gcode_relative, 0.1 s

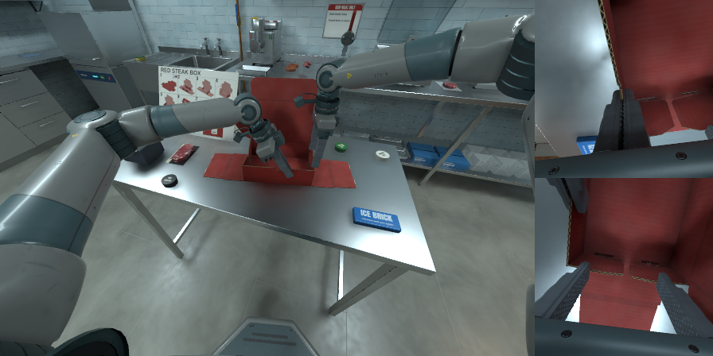R 667 -125 88, 0 1 -100, 100 -1 0, 93. L 592 -35 60, -1 -51 -86, 100 -3 1, 2. Base. Head 4 45. Camera 132 6 487, 71 5 -70, 8 -100 0

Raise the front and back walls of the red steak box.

T1 G91 G1 X0.0 Y0.0 Z0.0 A0.0 B0.0 C0.0 S88.2
T2 G91 G1 X0.0 Y0.0 Z0.0 A0.0 B0.0 C0.0 S14.4
